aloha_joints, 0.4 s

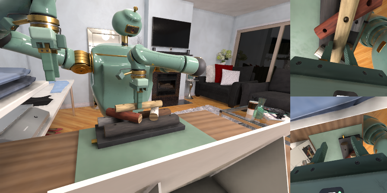R joints 139 63 -101 111 -114 131 -88, 428 -312 281, 0 0 -100, -100 0 0, 66. L joints 100 10 -82 112 -131 121 -31, 375 -20 137, 0 0 -100, -100 2 0, 31. Torso joints 251. Base. Camera 905 -223 332, -88 39 -27, 40 91 2
[1.741, 0.170, -1.423, 1.950, -2.279, 2.119, -0.542, 0.28, 2.425, 1.094, -1.770, 1.940, -1.984, 2.293, -1.538, 0.60, 0.251, 0.000, 0.000, 0.000]

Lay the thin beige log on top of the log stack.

[1.738, 0.168, -1.425, 1.950, -2.280, 2.118, -0.539, 0.42, 2.425, 1.095, -1.770, 1.940, -1.984, 2.293, -1.538, 0.60, 0.251, 0.000, 0.000, 0.001]
